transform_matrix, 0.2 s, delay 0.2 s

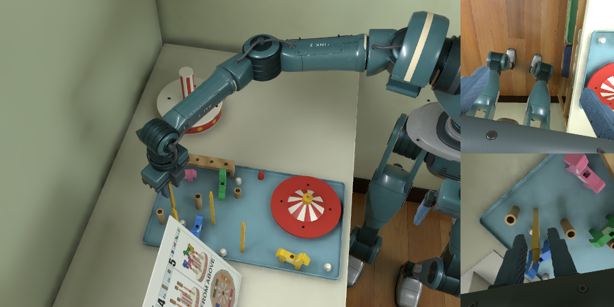R 412 -644 914, -2 -1 -100, -97 23 1, 27. L 349 -47 1060, 0 0 -100, 0 -100 0, 110. Base. Camera 877 -272 1870, -53 -24 -82, -40 91 -1
right matrix: -0.227 -0.974 -0.015 0.412 -0.974 0.227 -0.011 -0.644 0.014 0.013 -1.000 0.914; gripper: 0.027
left matrix: 1.000 0.000 0.000 0.349 0.000 -1.000 0.000 -0.047 0.000 0.000 -1.000 1.060; gripper: 0.110
base: 0.000 0.000 0.000

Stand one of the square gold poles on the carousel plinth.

right matrix: -0.226 -0.974 -0.014 0.411 -0.974 0.226 -0.012 -0.645 0.014 0.011 -1.000 0.903
